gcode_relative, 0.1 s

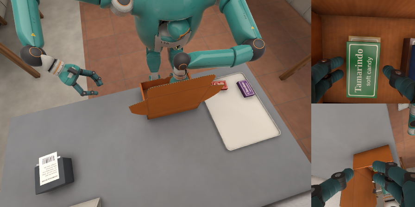R 410 -404 189, 21 63 -75, -95 31 -1, 29, tips 0 -24 145, 12 23 146, -12 23 147. L 425 -22 42, 14 2 -99, 8 -100 0, 62, tips 0 40 145, 12 -39 147, -12 -39 146. Base. Camera 771 -186 753, -40 5 -92, 15 99 -1

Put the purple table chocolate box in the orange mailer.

T1 G91 G1 X0.0 Y0.0 Z0.0 A0.0 B0.0 C0.0 S30.0
T2 G91 G1 X-0.1 Y-1.7 Z21.2 A0.0 B0.0 C0.0 S63.0
